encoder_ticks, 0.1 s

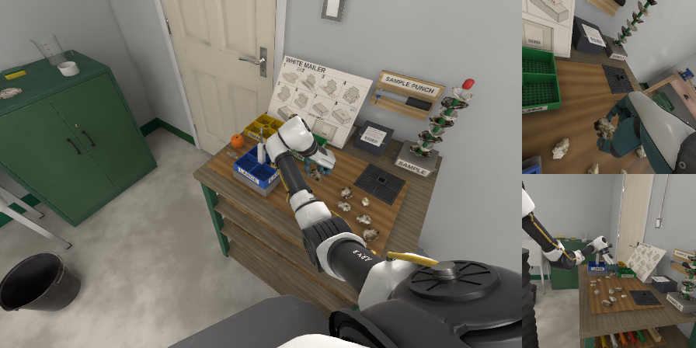R joints 30 12 69 -26 -106 96, 474 -433 82, 0 2 -100, -32 -95 -2, 24, tips 15 17 124, 15 68 125, 7 44 64, -10 41 58, -21 40 52. Torso joints 445. Base. Head -24 49. Camera 63 -37 694, 60 -26 -76, -41 -91 0
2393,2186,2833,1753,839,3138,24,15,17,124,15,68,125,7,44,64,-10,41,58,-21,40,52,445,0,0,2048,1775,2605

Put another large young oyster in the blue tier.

2439,2100,2832,1668,785,3139,9,16,29,122,17,56,122,7,45,63,-11,42,57,-21,41,51,445,0,0,2048,1775,2605
